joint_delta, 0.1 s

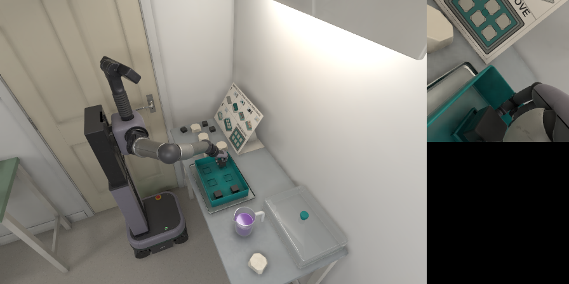R joints 142 56 17 120 58 36 -105, 490 -236 47, 0 -1 -100, 100 -1 0, 21, tips 13 16 104, 12 61 105, 5 37 53, -9 36 47. Torso joints 749. Base. Camera 132 -1125 1099, 24 69 -68, 93 -36 -3

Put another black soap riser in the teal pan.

R486497507495491501513485t501515497i502486497m500500500r500500500 B500500500
